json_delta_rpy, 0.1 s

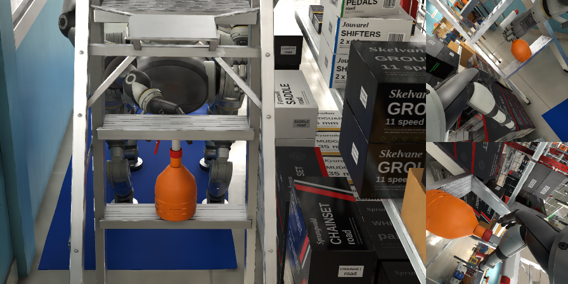R 708 8 551, 94 -6 -34, 6 100 0, 81, tips 13 -10 103, 18 89 104, 3 89 105, -11 90 102, -23 88 86. L 470 188 604, 0 0 -100, -100 0 0, 81, tips 13 10 103, 18 -89 104, 3 -89 105, -11 -90 102, -24 -88 86. Camera 2254 34 1327, -89 5 -45, 4 100 3

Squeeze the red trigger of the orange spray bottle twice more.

{"right": {"position": {"x": -20.2, "y": 0.6, "z": 7.4}}}
